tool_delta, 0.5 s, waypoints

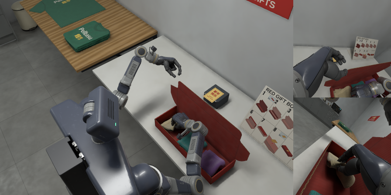R 72 1310 952, -22 92 32, -52 -39 75, 6, tips 15 32 125, 24 52 126, 6 54 126, -11 43 56, -22 42 51. L 92 1049 1112, 46 57 -68, -82 -2 -58, 20, tips 15 -29 124, 24 -64 125, 6 -65 125, -10 -40 66, -21 -39 59. Base. Camera 1382, -5 74 67, 100 7 0

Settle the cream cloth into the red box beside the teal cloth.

R501463515491500500494t501521493i497490496m499492496r500500500l500500500 L500500500t500500500i501500500m500500500r500500499l500500500 B500499500
